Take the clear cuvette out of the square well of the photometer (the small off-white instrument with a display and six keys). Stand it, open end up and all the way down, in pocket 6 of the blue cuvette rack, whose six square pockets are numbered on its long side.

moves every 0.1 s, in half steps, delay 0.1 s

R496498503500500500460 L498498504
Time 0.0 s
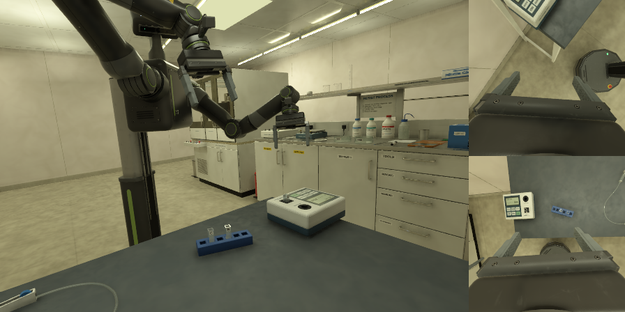C510 R490488400527594479422509438110e412415380 L555531476492592461407508535110e501512530

R504508502497496496460
R514522499496492491460
R526536498495486484500
R537548499493478478500 L497500501
R540552501492474476460
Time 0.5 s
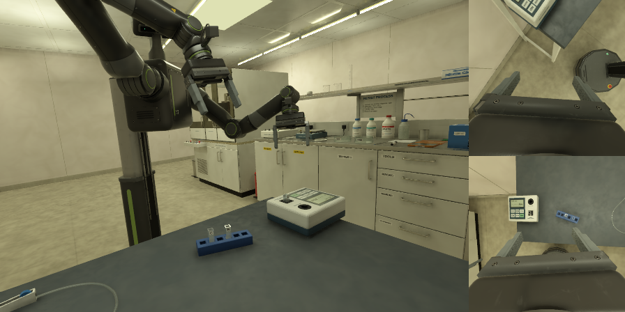C510 R496496399540589479430515430087e416415379 L555531476492592461407508535110e501512530

R539550503495472475460
R534546504499470477461
R531542501498468478500
R528538499500468479500
R523534499500468482500
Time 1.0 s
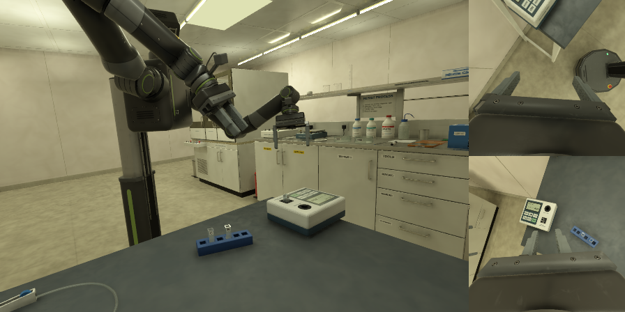C510 R507510399562578492457525413034e423420377 L554531476492592461407507535110e501512530

R517528498502468483500 L498498504
R512522495502468483500
R505518491501466485500
R497514489500466487500
R493508487500466487500
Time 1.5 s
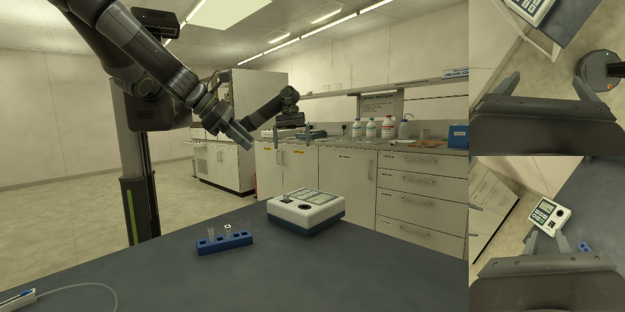C510 R511517396571569514490530405034e420429372 L555531476492592461407507535110e501512530

R489504487499466488500
R485504490497470492500e468540488
R484502492496478495500
R488494496498482495500e472536492
R489494499498482495500e461558488
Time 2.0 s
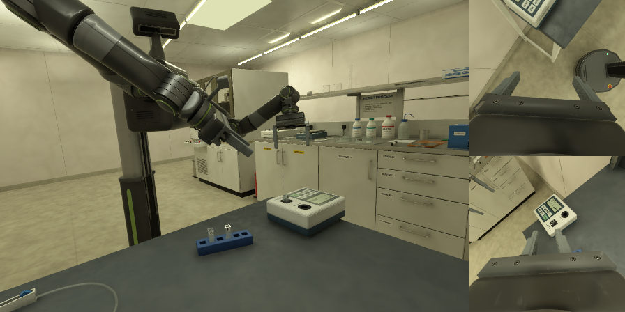C510 R509519393570563532517529406034e411440369 L555531476492592461407507536110e501512530

R488502496495480497500e455592490
R495512493489478499500e457620491
R501520494488476498500
R515530501484474501500
R530540511478474504500
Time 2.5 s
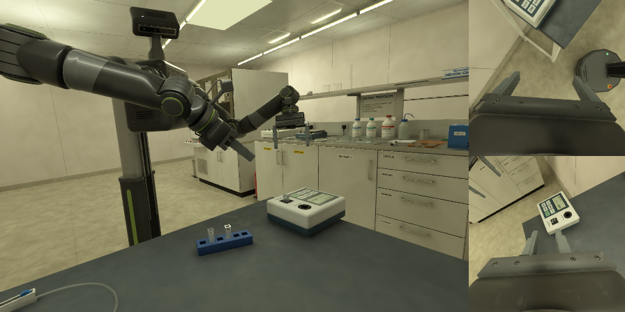C510 R510524392563566541538520410034e403471368 L554531476492592461407508536110e501512530

R547550518473476508500
R556552523474478511500
R562552528472480515500
R563550531473482517500
R554542531477486517500
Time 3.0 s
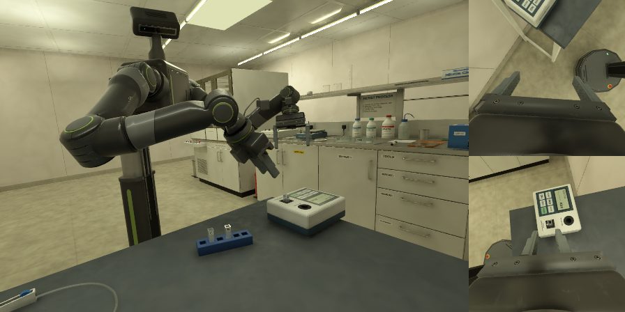C510 R526538398547581535554504416034e429511381 L555531476492592461407507535110e501512530

R540532528480490517500
R524522519485494512500
R514514512489496508500
R506506505
hold
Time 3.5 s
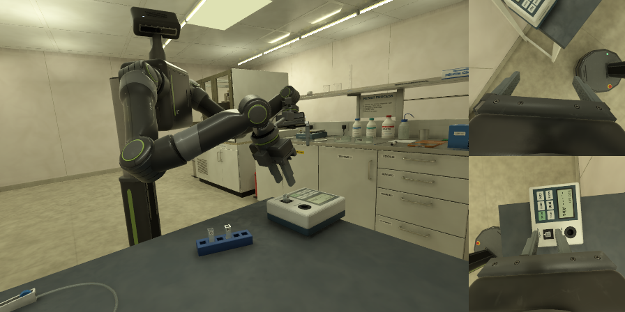C510 R533544403536589527559500419034e444520391 L554531476492592461407507535110e501512530

hold
R498498504
hold
R496508503
R496530500499500502500
R498542499499500502490
R500538500
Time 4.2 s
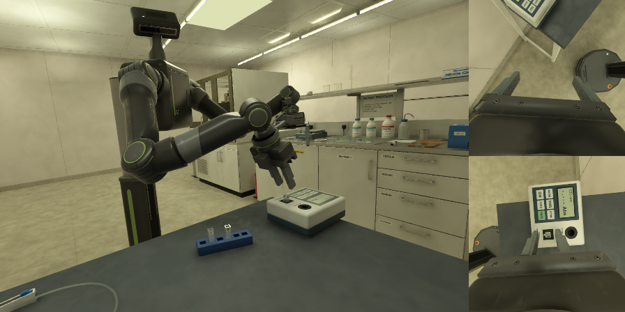C510 R533549402536590527559500419034e444523394 L554531476492592461407507535110e501512530

R497526501
R496514503
hold
hold
R499498502500500500485
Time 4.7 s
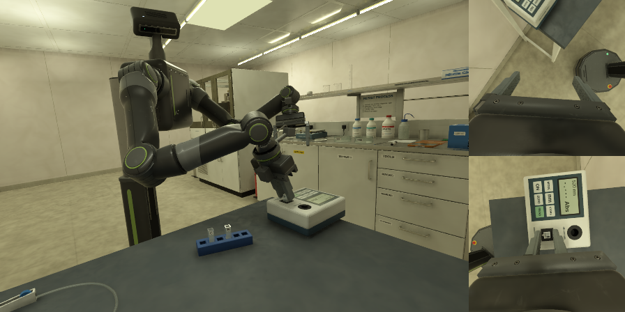C510 R533554402536590527559500419024e443524395 L555531476492592461407507535110e501512530

hold
hold
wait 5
R497496505
hold
hold
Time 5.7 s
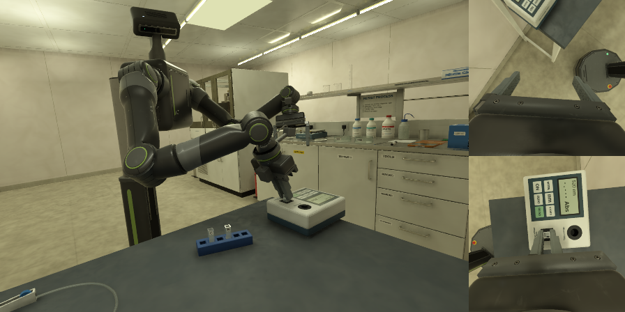C510 R533554402536590526559500419012e443524395 L555531476492592461407507535110e501512530

hold
R495486504
R495474504
R497470505
R497472505
R498480504
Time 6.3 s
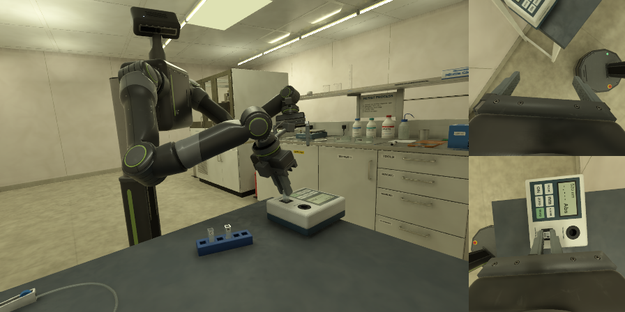C510 R533550403536590526559500419012e443523393 L555531476492592461407507535110e501512530

R498490504
hold
hold
R498482504
R495466502
R482466495500502500500
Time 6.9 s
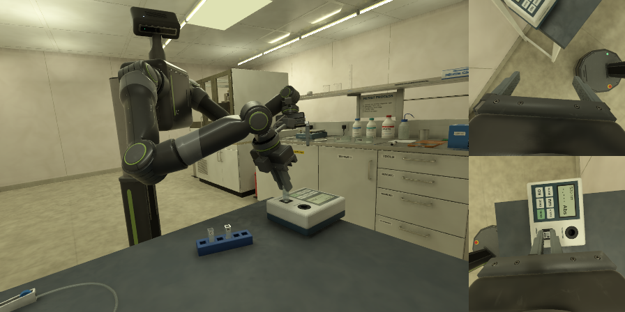C510 R533546403536590527559500420012e444521392 L555531476492592461407507535110e501512530

R465476484500506500500
R443484470500510500500
R427488459500512500500
R417492456500514500500
R416496458501514498500
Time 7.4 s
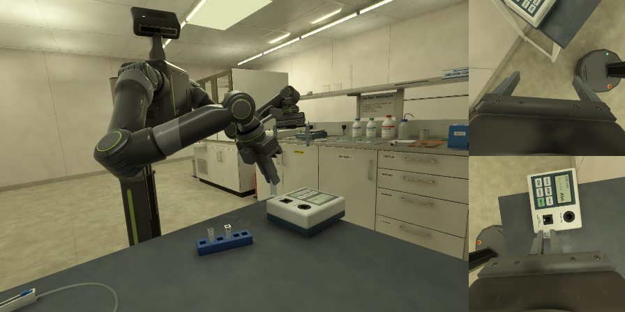C510 R520541395538590523552500415012e425509379 L554531476492592461407507536110e501512530

R419498457500514500500
R419500457500514500500
R419504457500514500500
R417506456500514500500
R419510457500514500500
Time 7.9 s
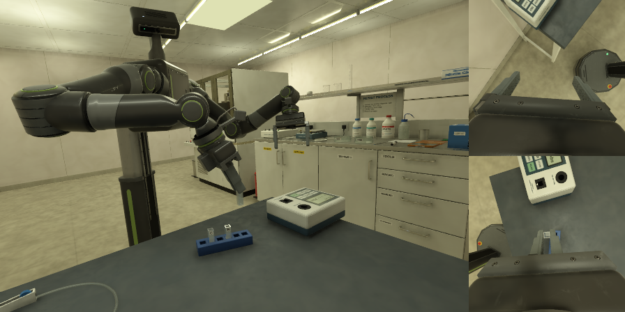C510 R497542382541590518540500408012e401476369 L554531476492592461407507535110e501512530

R423514462500512500500
R435518468500510500500
R449520473500508500500
R466518482500506500500
R480514492
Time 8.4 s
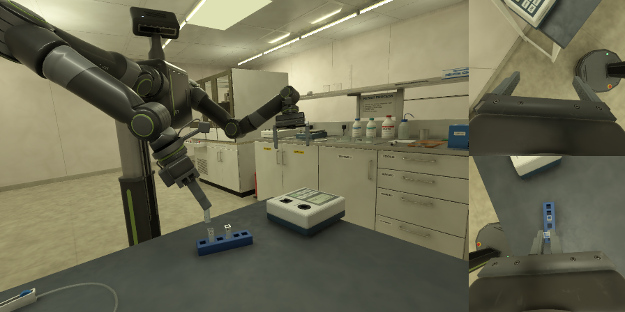C510 R481548373542590514531500405012e401451368 L555531476492592461407507535110e501512530

R489508499
hold
hold
hold
hold
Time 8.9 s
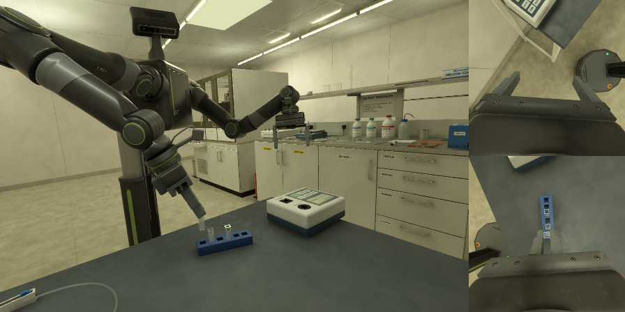C510 R479550372542589514530501405012e399455368 L554531476492592461407507536110e501512530

R495496502
R495502502
R496516500
R496524498498502499500
R496524500
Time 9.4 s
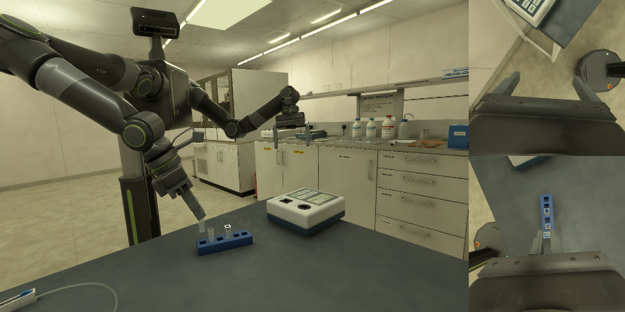C510 R479553372542590514530500405012e394464369 L555531476492592461407507535110e501512530

R497518501
R498512504
R498506504
R498504504
R497504501
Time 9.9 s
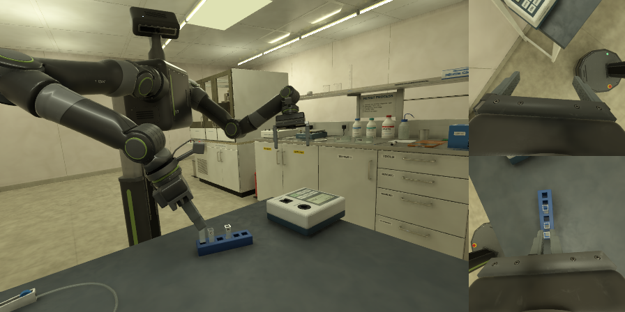C510 R479557372543590513530500404012e392472371 L555531476492592461407507535110e501512530

R497504501
R496504503
hold
hold
hold
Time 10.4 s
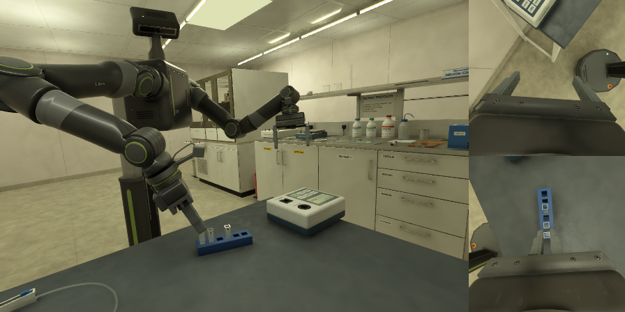C510 R479559372543590513530500404012e391475371 L554531476492592461407507535110e501512530

R499506502
R499514502
R496514503
R496508503500500500514
R498502504500500500512
hold
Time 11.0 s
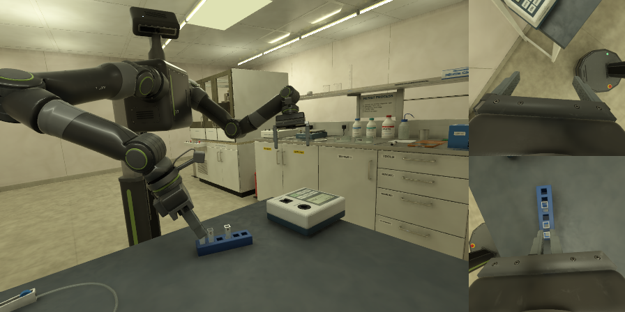C510 R479562372543590513530500405012e390481373 L554531476492592461407507535110e501512530

hold
hold
R497498501
hold
hold
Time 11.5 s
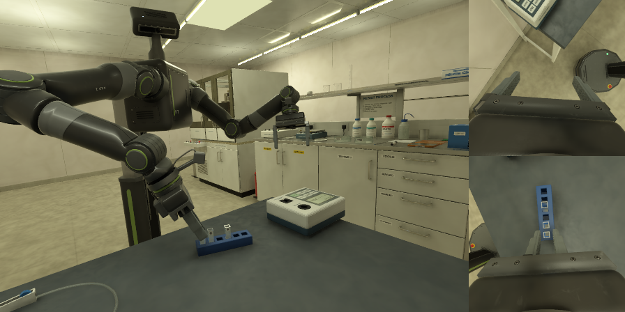C510 R479562371542590513530500405024e390481373 L554531476492592461407507535110e501512530

hold
R498482504
R498466504498500499500
R496452503493500496500
R495444502489500492500
R495448506487500491500
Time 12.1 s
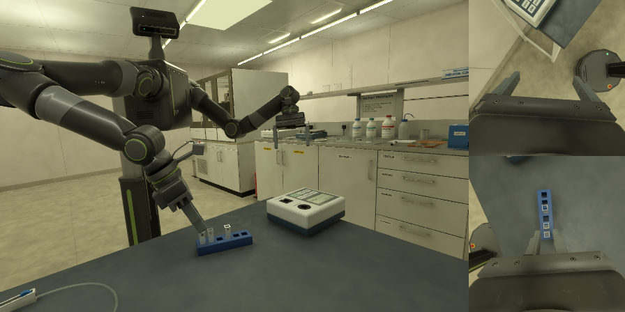C510 R479555371544589510529496405024e395460369 L554531476492592461407507536110e501512530

R497470510
hold
hold
hold
R495494504
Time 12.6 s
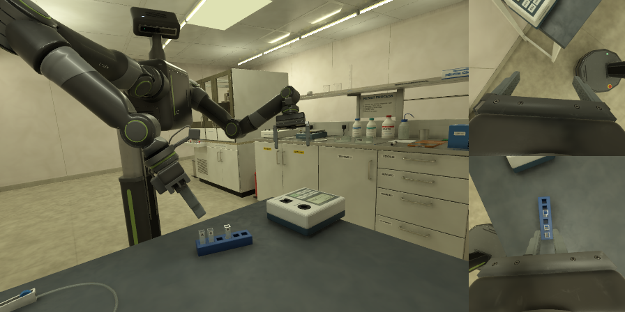C510 R479550372547588506529491405024e402449369 L555531476492592461407507535110e501512530

hold
hold
hold
hold
hold
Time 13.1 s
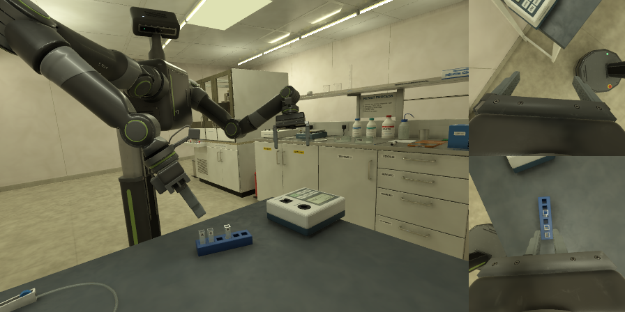C510 R479550372547588506529491405024e402449369 L555531476492592461407507535110e501512530

hold
hold
hold
hold
hold
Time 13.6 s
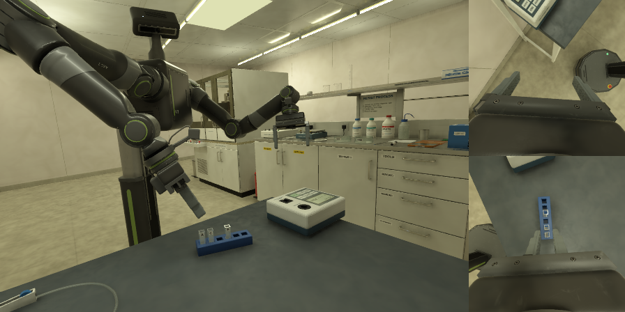C510 R479550372547588506529491405024e402449369 L554531476492592461407507536110e501512530

hold
hold
hold
hold
hold
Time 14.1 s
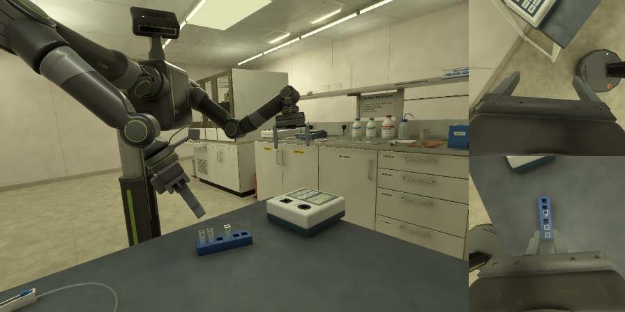C510 R479550372547588506529491405024e402449369 L554531476492592461407507536110e501512530

done
